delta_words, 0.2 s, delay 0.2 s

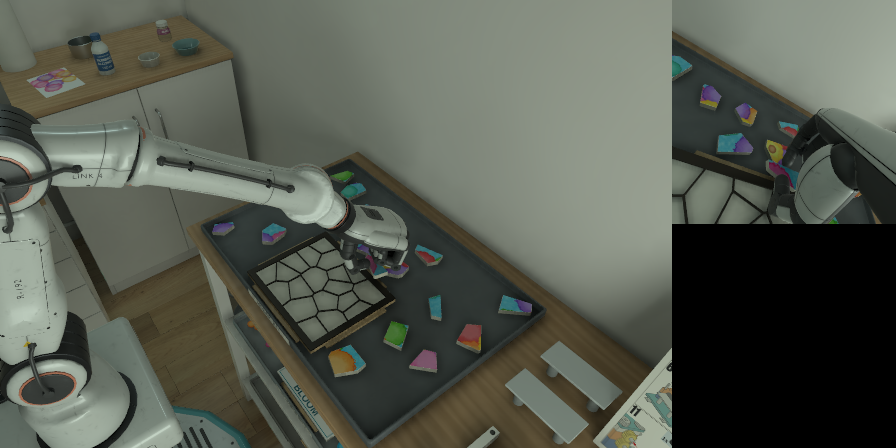R 56 764 699, 2 100 0, 92 -1 39, 6, tips 25 48 155, 25 86 157, 9 64 89, -14 61 79, -31 60 72. Base. Camera 807, -2 68 74, 100 3 0

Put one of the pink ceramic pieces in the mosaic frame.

R left 44 down 8 away 9 ccw 3 tipleft 1 close 6t501506497i501494497m500499500r500500500l501500500 B500500500
